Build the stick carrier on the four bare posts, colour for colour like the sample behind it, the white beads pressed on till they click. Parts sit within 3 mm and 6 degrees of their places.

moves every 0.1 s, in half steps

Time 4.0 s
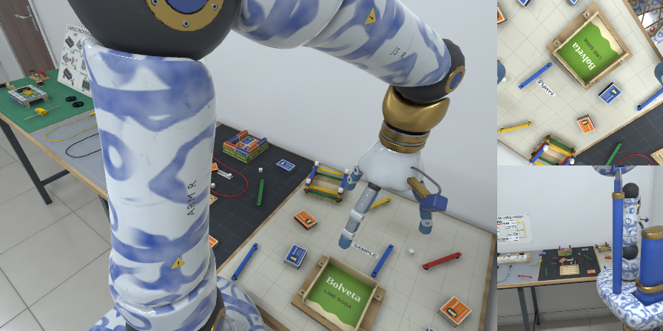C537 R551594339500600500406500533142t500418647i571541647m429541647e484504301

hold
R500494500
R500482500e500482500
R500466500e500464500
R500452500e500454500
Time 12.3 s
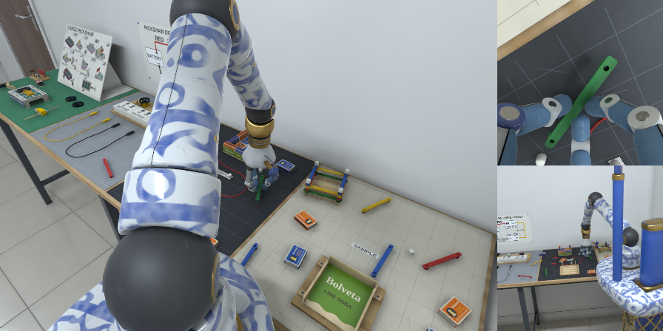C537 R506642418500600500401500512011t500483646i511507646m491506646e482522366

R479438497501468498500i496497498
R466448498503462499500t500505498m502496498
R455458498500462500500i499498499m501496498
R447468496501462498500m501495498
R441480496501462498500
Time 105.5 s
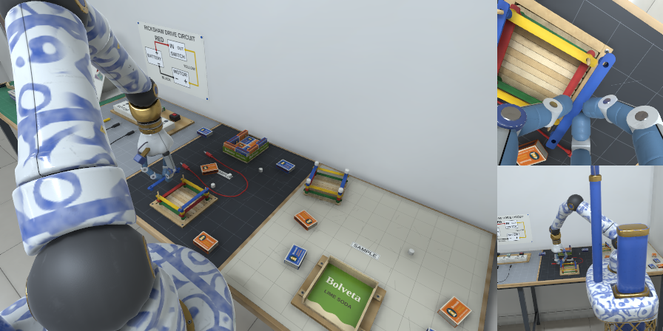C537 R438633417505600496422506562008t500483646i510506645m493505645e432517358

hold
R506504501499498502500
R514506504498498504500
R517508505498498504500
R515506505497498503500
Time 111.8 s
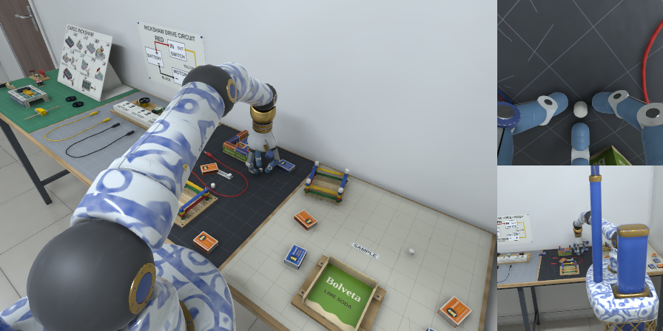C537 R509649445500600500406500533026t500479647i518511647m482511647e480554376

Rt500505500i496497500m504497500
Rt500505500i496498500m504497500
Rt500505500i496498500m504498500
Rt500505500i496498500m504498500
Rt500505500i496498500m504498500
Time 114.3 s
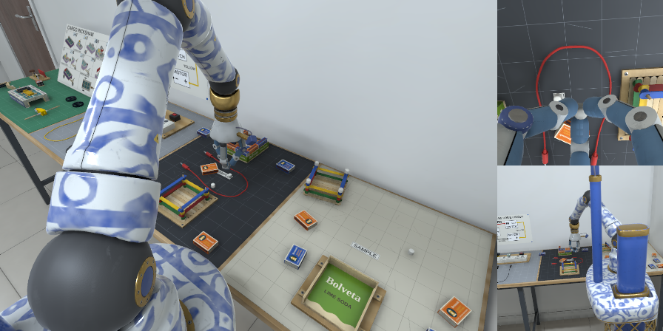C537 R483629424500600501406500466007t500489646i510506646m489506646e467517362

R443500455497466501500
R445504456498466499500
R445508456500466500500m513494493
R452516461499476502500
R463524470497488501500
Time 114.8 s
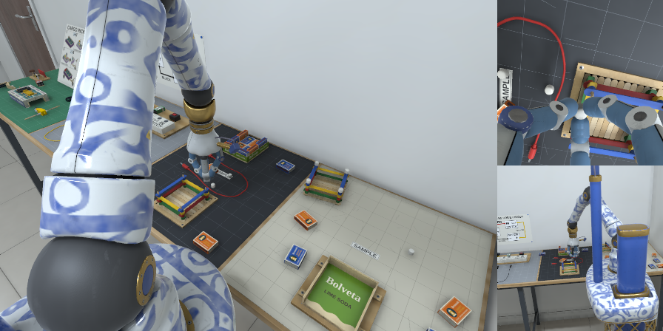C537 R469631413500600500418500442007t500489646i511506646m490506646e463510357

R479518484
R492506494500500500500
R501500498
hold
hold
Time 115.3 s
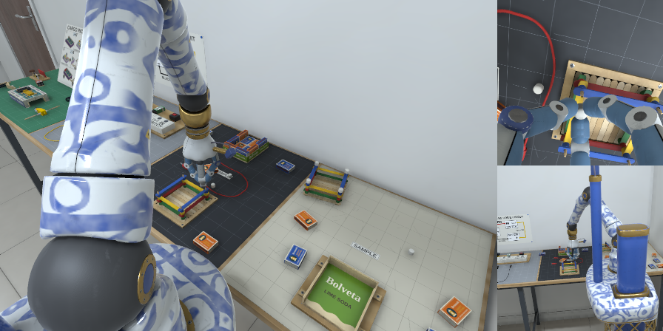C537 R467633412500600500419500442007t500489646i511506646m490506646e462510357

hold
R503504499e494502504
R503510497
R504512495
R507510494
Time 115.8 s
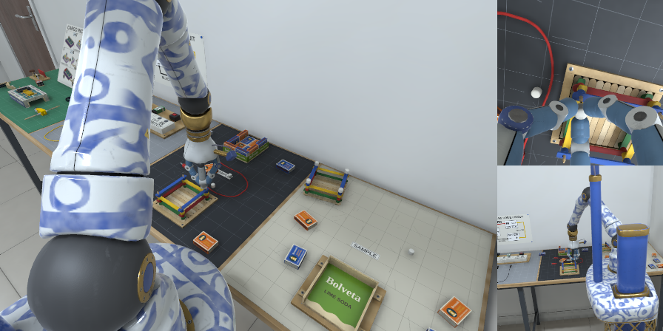C537 R468635411500600500419500442007t500489646i511506646m490506646e461511358

R505510498
R501510498
R500510500
R500510500
R500510500
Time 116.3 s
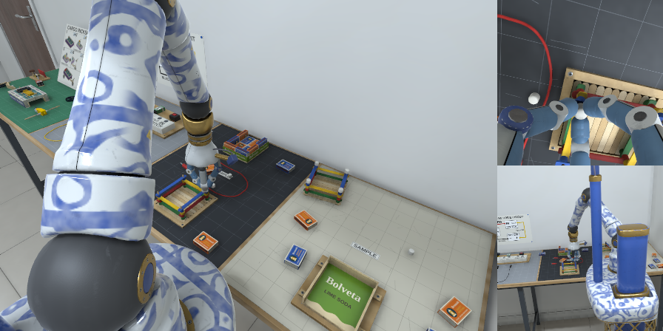C537 R468638411500600500419500442007t500489646i511506646m490506646e462513359

R500510500
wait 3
R500502500t500504498i493496497m506497497
R500500500t500499500i499500500m501500500
Ri501500500m499500500
Rt500499500i501501500m499501500
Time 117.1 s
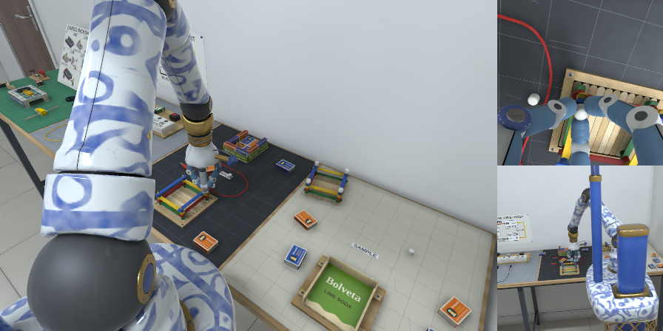C537 R468638411500600500419500442010t500488646i512506646m489507646e462513360

R500496500t500498500i501501500m498501500
R501490498t500498500i502501500
R501490498t500498500m498501500
Rt500498500i501501500
Rt500498500i501501500
Ri501501500m499501500
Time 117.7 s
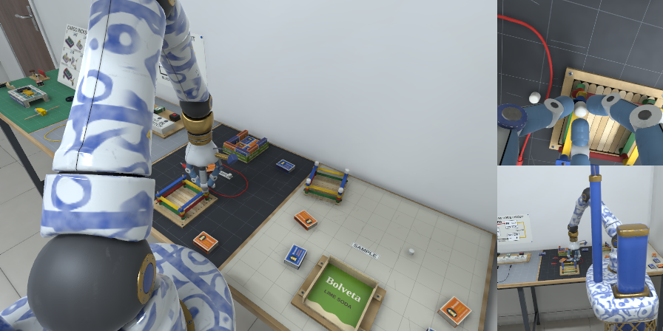C537 R468637411500600500419500442017t500484646i514508646m486508646e462512359

Rt500502500i498499500m502499500
R497500501t500504500i496498500m504498500
hold
R497500501t500504501i496498500m504498500
Rt500499501i499500500m504498500
Rm504497500
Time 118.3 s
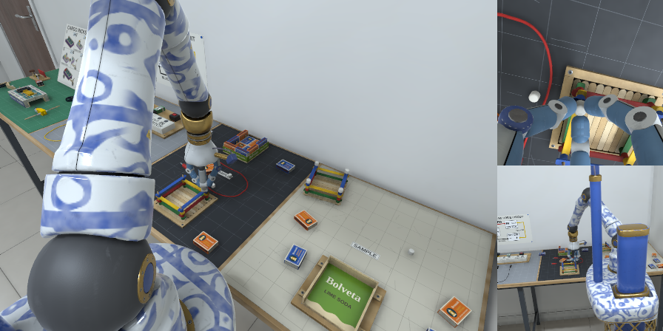C537 R468637411500600500419500442009t500487647i511507647m489506647e462512359

Rt500505497i493496496m505497497
Rt500514493i484491490m513492491
Rt500517491i480488487m517490487
R500504500t500512494i485491491m513493491
R500510500t500503498i493496496m506497496
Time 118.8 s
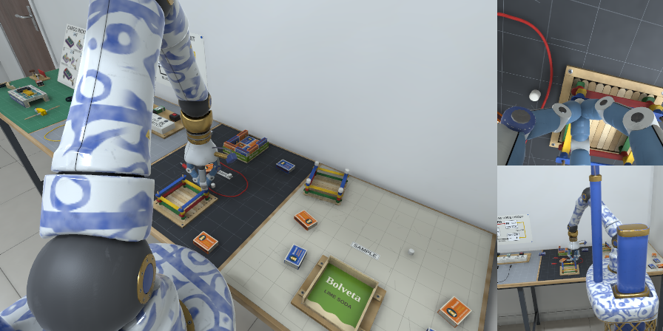C537 R468636411500600500419500442000t500493644i508504645m494504644e462512359

R500514500t500504498i492495495m507496496
R500518500i491495494m508495495
R500520500t500505498i489494494
R500520500t500506497m510494494
R500522500t500507497i487493493m511493494
Rt500508497i486492492m512493493
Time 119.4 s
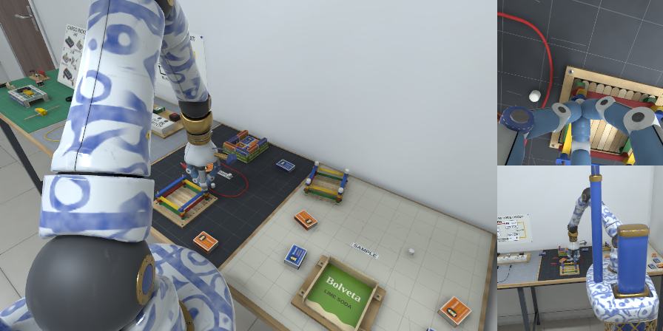C537 R468637411500600500419500442000t500493643i508505645m494504644e462512359

Rt500508496i485492491m512492492
Rt500509495i484491490m513491491
R500520500i485491490
R500510500t500503498i491495494m507495495
R503496499t500492501i503502499m495502500
R517474492t500485503i511506502m487507503
R538456484500502500500t500484503i513508502m487508503
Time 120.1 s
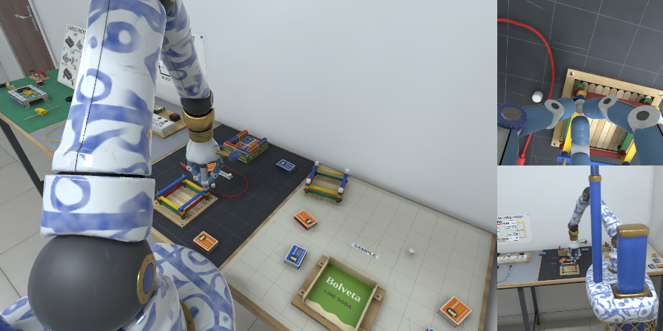C537 R470633410500600500418500442015t500483645i513507645m487507645e463511358

R564460474500512500500t500490503i510506503m490506503
R584476467500524500500t500496501i505503501e530480476
R595490463500532500500
R598496462500536500500
R598500460498538499500
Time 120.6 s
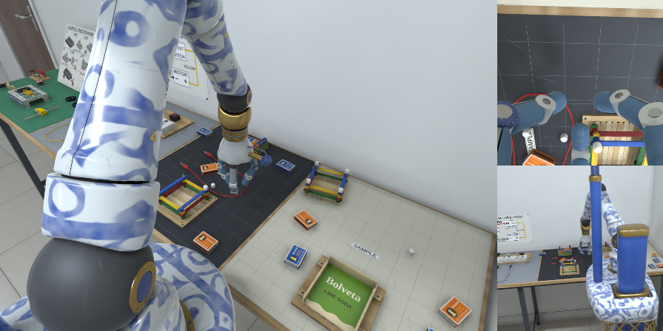C537 R493629401500600500407500464030t500477647i520512647m481512647e472505351

R598500462498538499500
R598500462500538500500
R596500461500536500500e536506492
R596500461498536499500
R596500461498536499500
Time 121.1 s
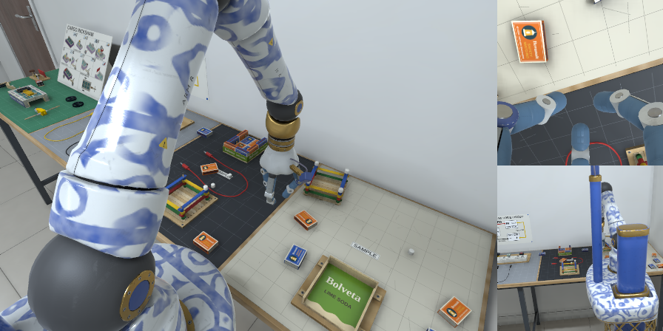C537 R519629390499600500400499498030t500477647i520512647m481512647e482506348

R598500462501538498500
R598500462501538498500
R598500462500538500500
R598502462500536500500
R598502462500536500500e540524498
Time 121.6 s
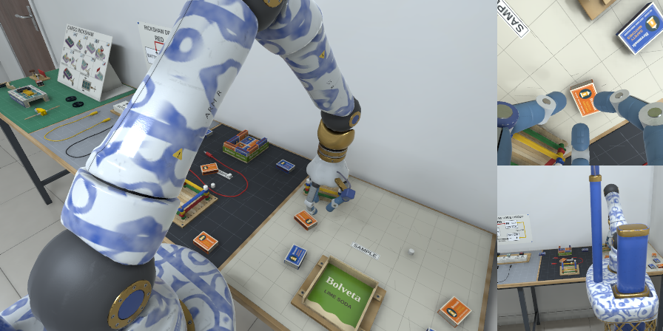C537 R545629380499600500405499532030t500477647i520512647m481512647e495511346

R598500462499538497500
R596500461499538497500
R596500461501536498500
R598500462500536500500
R598500462500536500500
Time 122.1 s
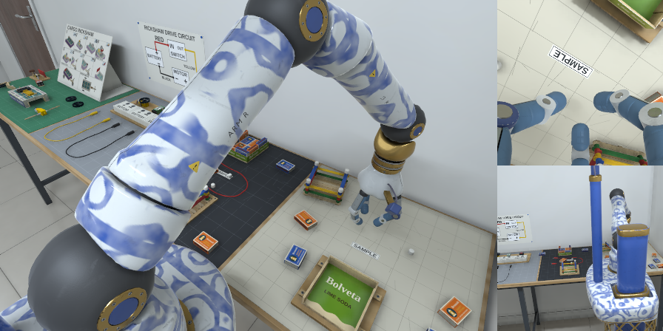C537 R571629370499600500421500562030t500477647i520512647m481512647e507519344

R596504461501538498500
R596510461501538498500
R590528465501538498500
R576550470501534498500
R550562481501524498500e536570498
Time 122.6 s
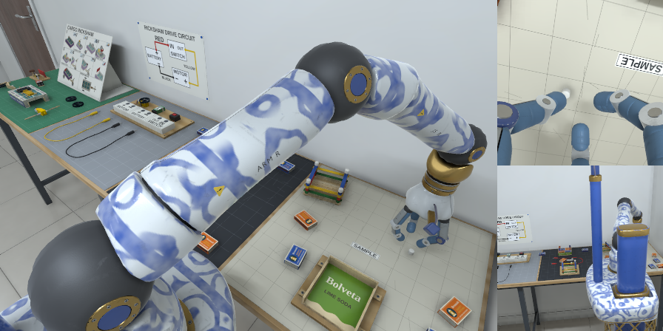C537 R593636361499600500446500584030t500477647i520512647m481512647e522536340

R525560489501514498500
R508538497
R502514501
hold
hold
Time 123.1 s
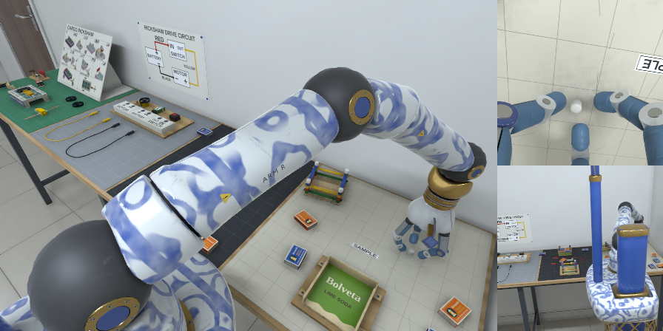C537 R595643360500600500449500586030t500477647i520512647m481512647e525543341

R507506505
R513514510
R513524510
R508528508
R505524504
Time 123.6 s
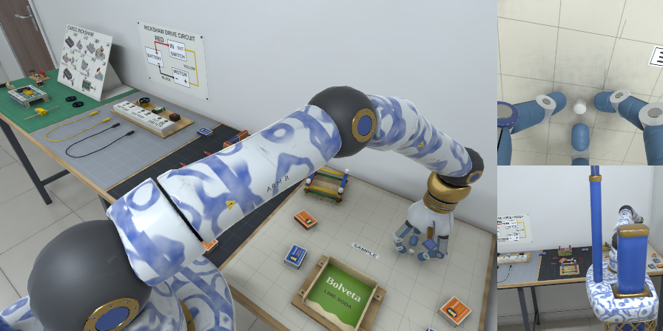C537 R598648362500600500449500586030t500477647i520512647m481512647e527550341

R502518501
hold
R498506499
Rm499500500
hold
Rt500503500i498499500m502498500
Rt500505500i496498500m504497500
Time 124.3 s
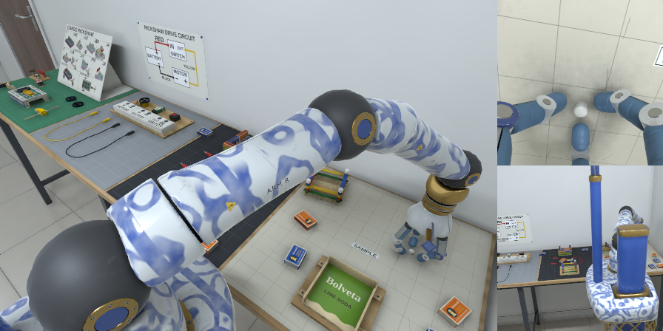C537 R598649362501600500449500586029t500478647i519511646m481511646e528551341

hold
Rt500505500i496498500m504497500
Rt500505500i496498500m504497500
Rt500505500i496498500m504498500
Rt500505500i496497500m504498500
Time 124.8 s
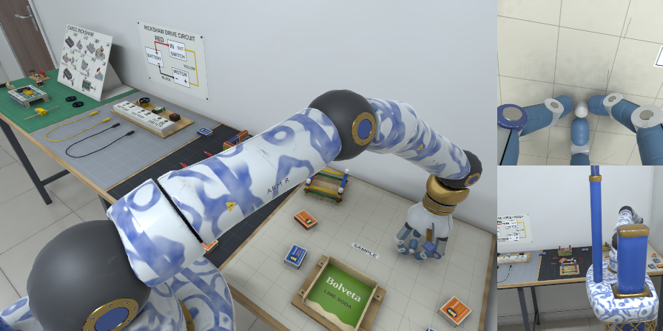C537 R598649362501600500449500586015t500485647i514508646m487507647e528551341

Rt500505500i496497500m504498500
Rt500505500i496497500m504498500
Rt500501500i500499500m504497500
Rt500503499i496498498m504498498
Rt500507496i491495495m509495495
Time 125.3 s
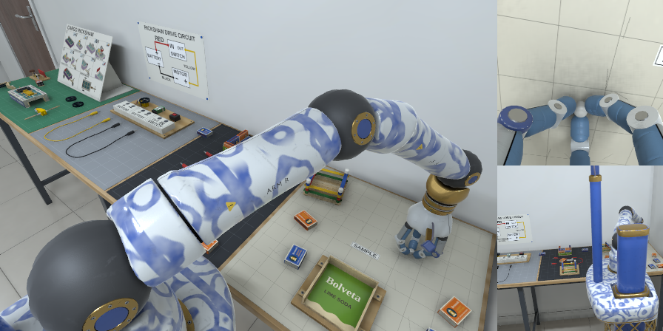C537 R598649362501600500449500586010t500487647i512507647m490506647e527551341

Rt500511494i486492492m513493492
Ri486492492m512493492
hold
R499498502
R497486501
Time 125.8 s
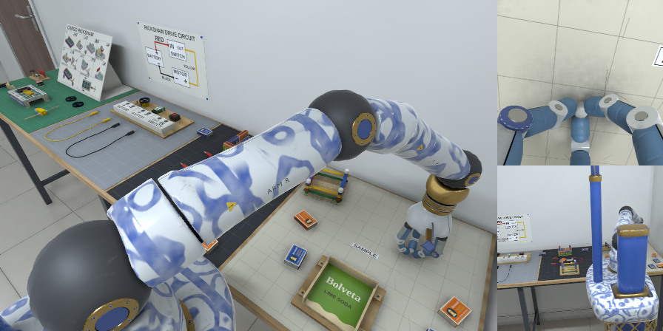C537 R598649362500600500449500586008t500488646i511506646m491505646e528551341

R496456500500502500500
R488428501500504500500
R466416507500510500500
R440422513499516502500
R413446518499518502500e433416527
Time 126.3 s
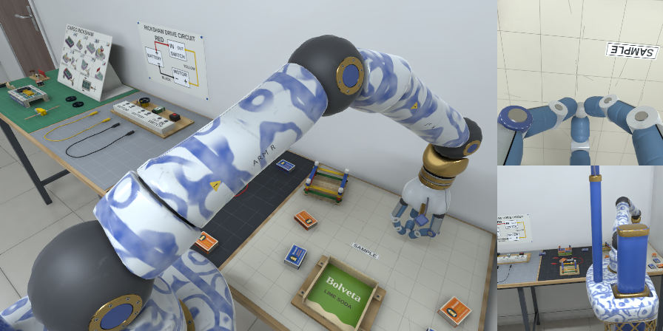C537 R588631364501600501457500590008t500488646i511506646m491505646e520534342

R399472521497518501500
R392488522497520501500
R387496522499520502500
R387500522499520502500
R387500522499518502500
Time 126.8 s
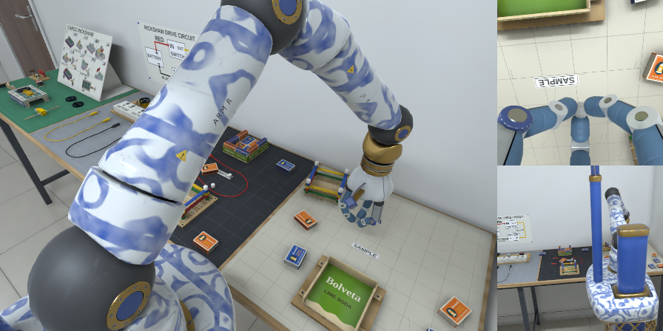C537 R560629370501600500473500596008t500488646i511506646m491505646e501517348

R390500521499518502500
R390498521499518502500e428468514
R389498523499520502500
R389500523499520502500
R390500521499518502500
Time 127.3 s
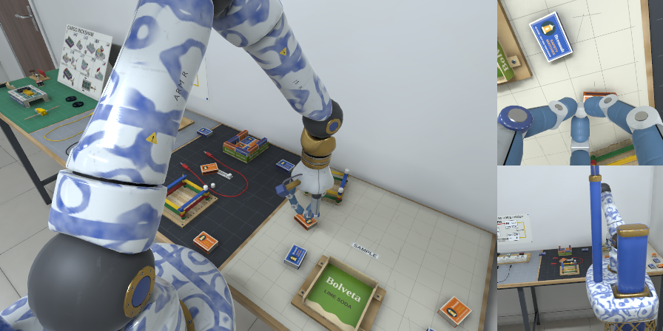C537 R530629376500600501491499600007t500488646i511506646m491505646e482508350

R392500522497518501500
R390500521497518501500
R390498521500518500500
R390498521500520500500e427488496
R392500522499520502500e426494498
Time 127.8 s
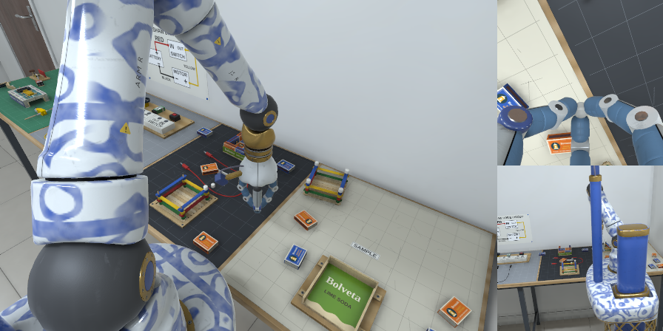C537 R501629382501600500508500600007t500488646i511506646m491505646e463503350

R391500524499518502500
R391500524500518500500
R390500521502518501500
R392500522501518503500
R392502522499518502500
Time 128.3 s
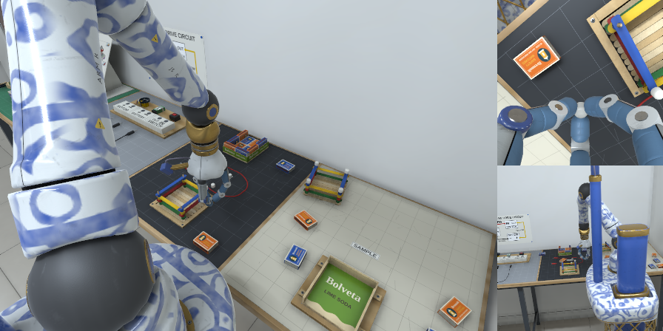C537 R474629388500600500523500597007t500488646i511506646m491505646e445502347

R396506522500518500500e431512493
R410518519500514500500t501510495i486491492m511494494
R435528513500508500500
R466520507
R490506502
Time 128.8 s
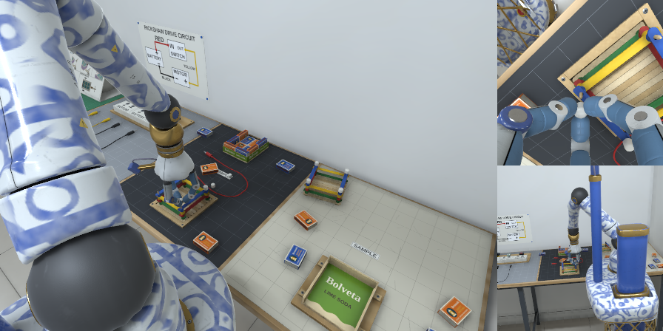C537 R454633393501600500533500594007t500488646i511506646m491506646e432507347

R500500500501500503500
hold
hold
R496508498
R495516498
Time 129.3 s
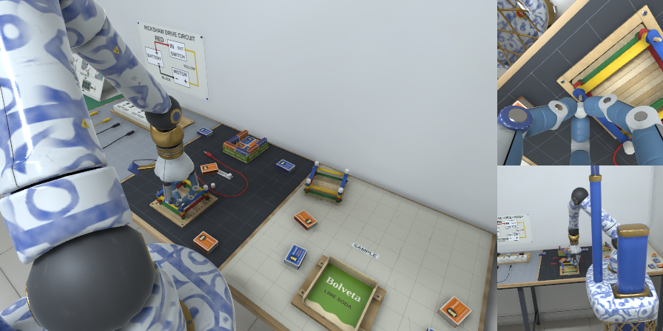C537 R453635392500600500533500594007t500488646i511506646m491506646e432507348

R496516498
R500510500
R500510500
R500510500
R500510500
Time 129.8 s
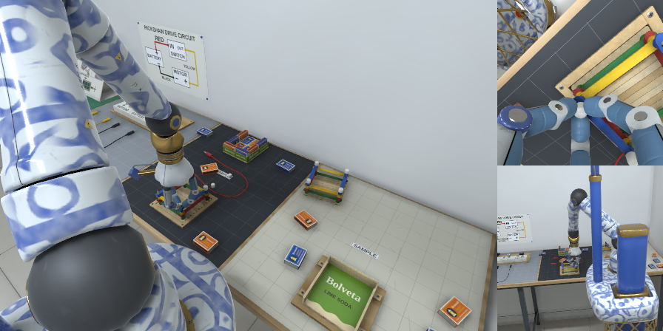C537 R453638392500600500533500594007t500488646i511506646m491506646e432509350

R502510501
hold
R500504500
hold
hold
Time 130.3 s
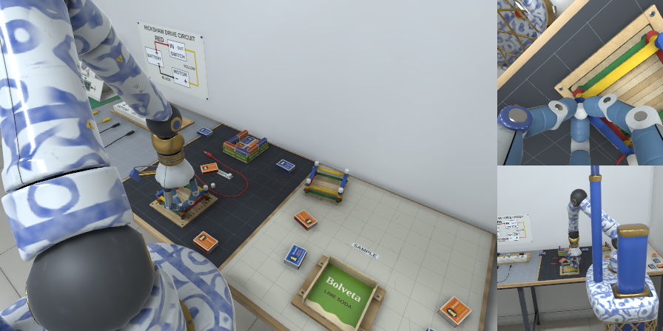C537 R453639393500600500533500594007t500488646i511506646m491505646e433509351

R500500500t501507496i489494493m508495495
Rt500503499i496498498m503498498
R500500500t500499500i501500500m500501500
R500498500t500499500i501500500m499501500
R500494500t500498500i502500500m499501500
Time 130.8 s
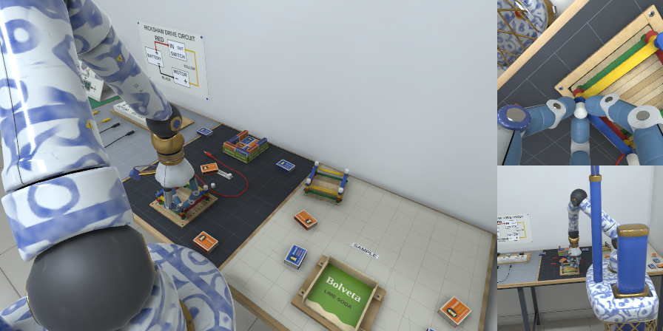C537 R453638393500600500533500594011t500486646i513507646m490506646e433509351

R498490499t500498500i502501500m498501500
R499490497t500498500i502501500m498501500
hold
Rt500499500m497502500
Rt500499500i500501500
Rt500502500i498499500m502499500
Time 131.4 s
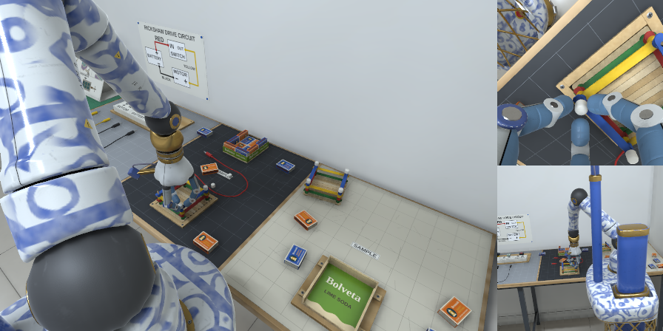C537 R453637392500600500533500594017t500484646i515508646m486508646e432508350

Rt500505500i496498500
Ri496498500
Rt500505500i496498500m504498500
Rt500505500i495498500m504498500
Rt500499500i500500499m504498500
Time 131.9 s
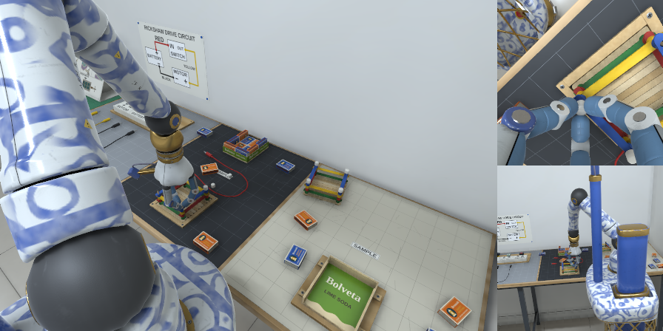C537 R453637392500600500533500594007t500489647i511507647m490506647e432508350

Rt500505497i492495495m506496496
hold
R500502500t500507497i492495496m506496496
R500504500i493496498
R500508500i494497498
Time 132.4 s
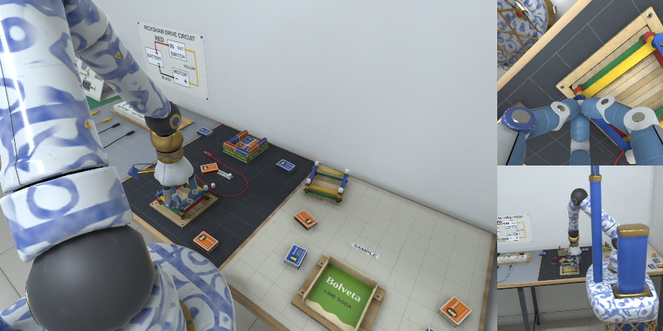C537 R453637392500600500533500594004t500490646i509505646m492505645e432508350

R500512500
R502514501i494496497
R502518501
R500518500i493496497
R500520500
hold
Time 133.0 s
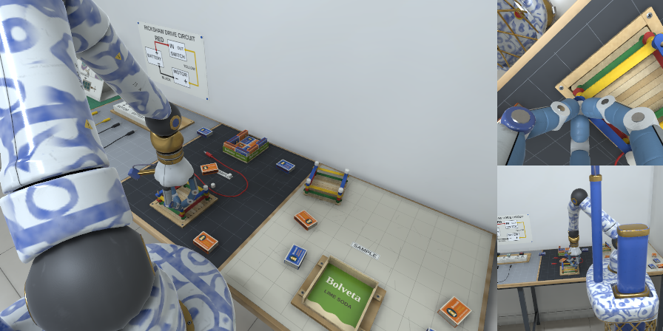C537 R453637392500600500533500594004t500490646i509505646m492505645e433508350

hold
R500506500t500503499i496498498m503498499
R504492502t500501500i499500500m501500500
R510474513t500499500i501500500m499500500
R518458530500502500500t500498500i502501500m498501500
R531462553500508500500t500494500i505503500m495503500e499506508
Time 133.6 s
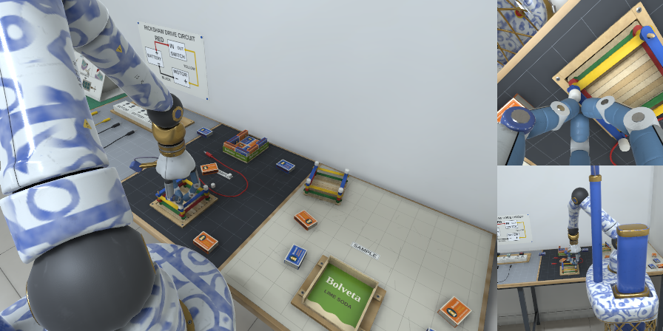C537 R455632395500600500534500594005t500490646i509505646m491505645e433507348

R543476571500518500500t500489500i510506500m490506501
R549488583500524500500t500489500m491506501
R551496584500528500500i507504501
R552500584501528498500m496502501
R552502584503528499500
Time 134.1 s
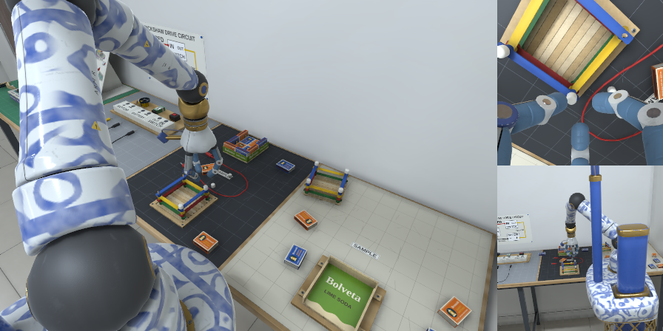C537 R466629414500600499551501586028t500478646i519511646m482511646e436517359

R552506584502530501500
R549512583502530501500e530570551
R544532574503528499500
R536552562503526499500
R524560539502520501500
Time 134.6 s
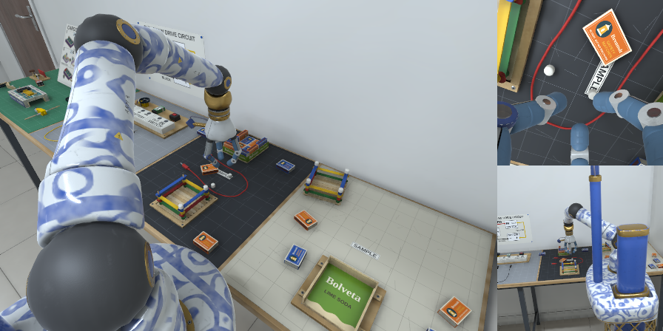C537 R479635436500600499573501569029t500477646i520511647m480511647e445536372

R513556519
R504536506
hold
hold
hold
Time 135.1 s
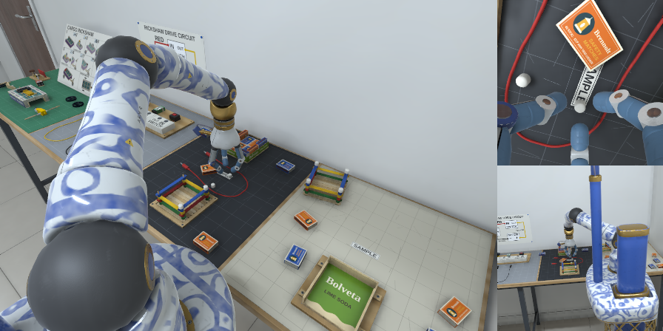C537 R481643438500600500575500566029t500477646i520511647m480511647e447542375

R508508497
R516516494500502500500
R516524494
R511526496
R505524498
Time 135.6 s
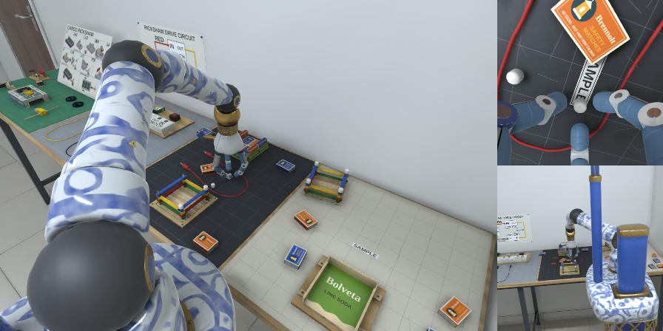C537 R484647438500600500576500565029t500477646i520511647m480511647e449545376

R501518498
hold
Rm500501500
hold
hold
Rt500504500i496498500m504498500
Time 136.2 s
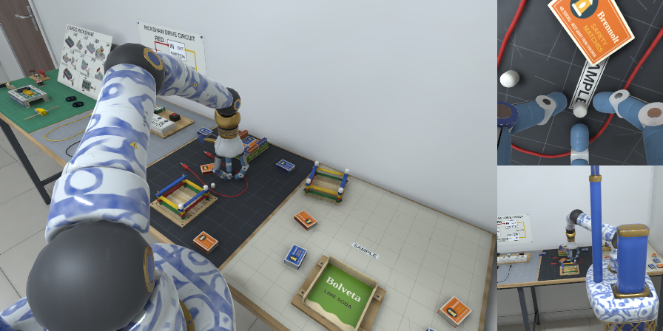C537 R484649437500600500576500565029t500477646i519511646m480511646e449545376

hold
hold
Rt500504500i496498500m504498500
Ri496498500m504498500
Rt500504500
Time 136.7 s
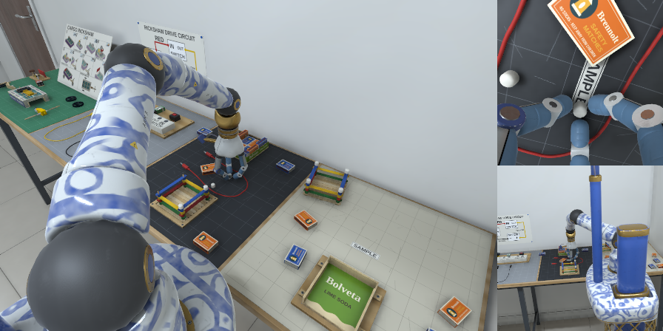C537 R484649437500600500576500565017t500483646i514509646m485508646e449545376

Rt500504500i497498500m504498500
Rt500504500i497498500
Rt500504500i497498500m504498500
Rt500504500i497498500
Rt500499500i501500500m504498500
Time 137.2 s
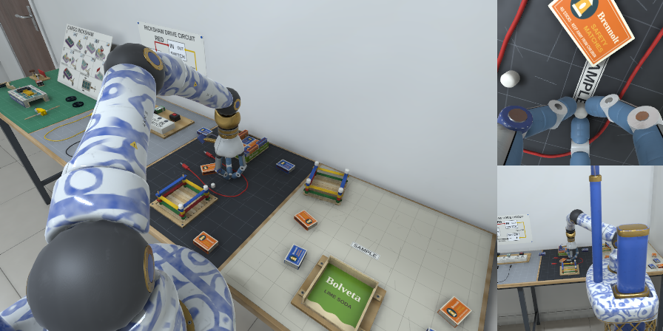C537 R484649437500600500576500565010t500488647i512507647m489507647e449545376

R500506500t500502499i497498498m503498498
Rt500506496i492495495m508495495
Rt500511495i486492493m511493493
R500500500i487492493m511493493
R500492500
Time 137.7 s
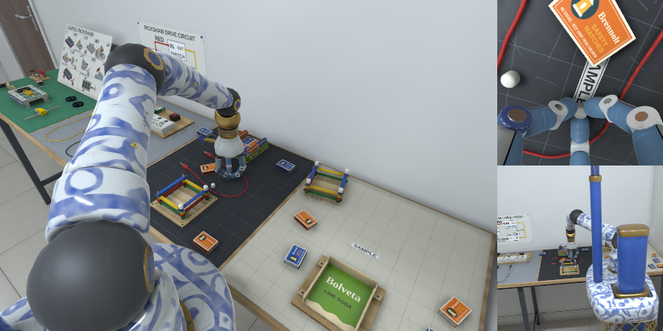C537 R484649437500600500576500565008t500488646i511507646m490505645e449546376

R500472500
R496446498500504500500
R487430494500514500500e475458482
R474426491500526500500
R456436485500534500500
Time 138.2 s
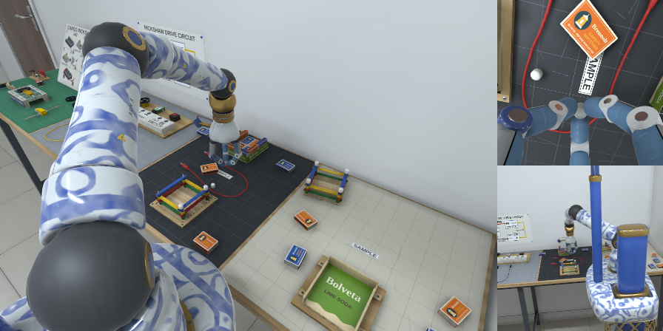C537 R480634436500600500584500554008t500488646i511507646m490505645e445537373

R442454479500536500500
R429470473498538499500
R425486471498538499500
R423498472498538499500
R422504470498538499500e439492471
